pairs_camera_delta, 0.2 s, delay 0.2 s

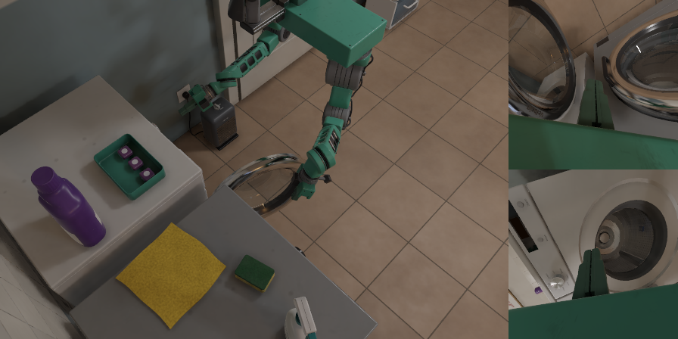R -311 -226 1836, -81 59 -2, 28 41 87, 0. L 142 107 1618, -30 59 75, -4 78 -63, 0. Base. Camera 2053, -3 -54 -84

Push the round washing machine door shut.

R: position x=-36 y=-28 z=-49 rotation rx=-2.9 ry=-3.1 rz=+4.2 grip=+1 | L: position x=-80 y=-55 z=+33 rotation rx=+0.9 ry=-0.3 rz=+3.9 grip=+1 | base forward=+0 left=+0 turn_left=+0.0
